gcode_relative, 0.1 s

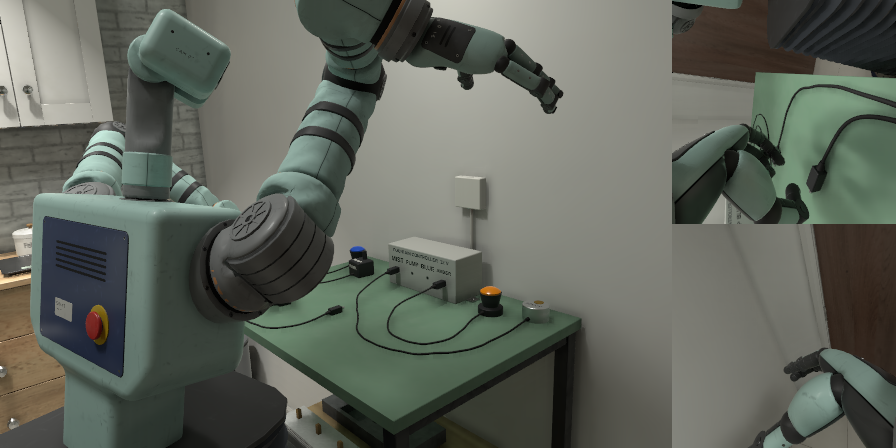R 225 -443 434, 86 -6 -51, -19 -96 -21, 81, tips 13 -10 103, 18 89 104, 3 90 105. L 443 152 44, 51 -20 -84, 38 93 1, 15, tips 14 -20 91, 14 -59 92, 6 -37 62. Base. Camera -306 -647 424, 75 62 -22, 63 -78 -6

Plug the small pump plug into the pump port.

T1 G91 G1 X0.5 Y-0.1 Z-0.1
T2 G91 G1 X2.9 Y-1.1 Z-12.6 A0.0 B0.0 C0.0 S12.4
T2 M100 (thumb) 0.1 -2.7 0.0
T2 M100 (index) 0.4 2.7 0.0
